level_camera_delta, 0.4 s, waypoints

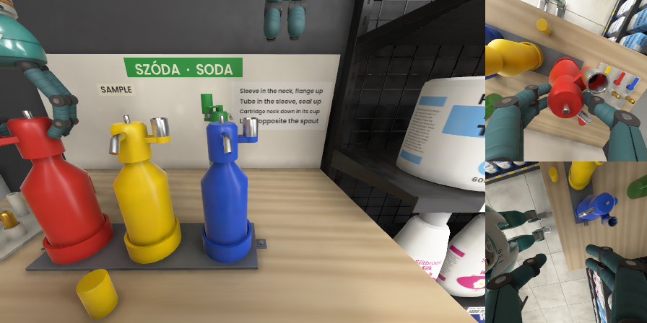R 33 -65 166, -1 100 -1, 17 1 98, 59, tips 0 -39 145, 12 38 147, -12 37 147. L -331 54 274, 0 100 0, -95 -1 -31, 44, tips 0 31 145, 12 -30 146, -12 -30 146. Base. Camera 302, 0 37 93, 100 0 0

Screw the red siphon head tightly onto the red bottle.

R500501500500500500501t500500500i500500500m500500500 L500503500500510500482t500467487i500525492m500526491 B500500500
